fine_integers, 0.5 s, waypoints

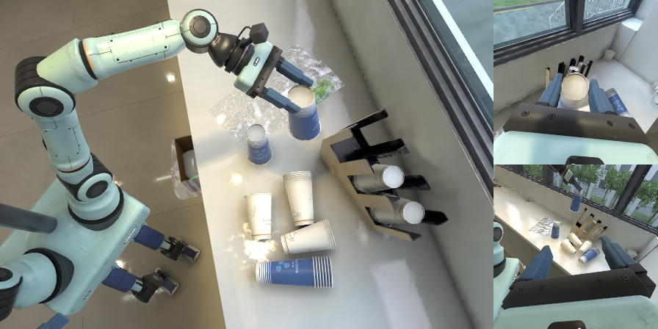R 265 -71 396, 23 96 -16, 89 -14 43, 94. L 392 539 450, 88 12 -45, 7 -99 -13, 50. Camera 545 213 1009, -27 25 -93, 84 53 -10
26539,-7054,39650,-12780,-15900,-15732,9400,39209,53931,44968,-25559,108,-15593,5014

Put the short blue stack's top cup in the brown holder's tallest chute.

26547,-7037,39649,-12784,-15903,-15730,9400,53243,57036,47357,-24224,-141,-15564,4947
